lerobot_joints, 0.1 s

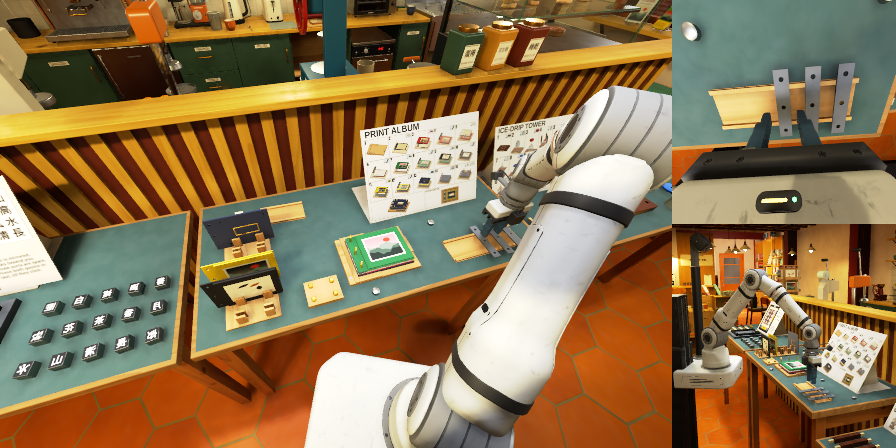R joints 24 36 98 0 46 131, 572 -225 55, 0 0 -100, 43 -90 0, 36. Torso joints 466. Base. Head 9 49. Camera 0 162 667, 65 10 -75, 16 -99 0
{"j1.pos": 23.8, "j2.pos": 36.4, "j3.pos": 97.6, "j4.pos": 0.2, "j5.pos": 46.1, "j6.pos": 130.7, "grip.pos": 33, "t1.pos": 466.5, "forward.pos": 0.0, "left.pos": 0.0, "turn_left.pos": 0.0, "pan.pos": 9.0, "tilt.pos": 49.0}

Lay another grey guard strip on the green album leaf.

{"j1.pos": 23.7, "j2.pos": 36.8, "j3.pos": 97.9, "j4.pos": 0.1, "j5.pos": 45.5, "j6.pos": 130.7, "grip.pos": 33, "t1.pos": 466.3, "forward.pos": 0.0, "left.pos": 0.0, "turn_left.pos": 0.0, "pan.pos": 8.9, "tilt.pos": 49.0}
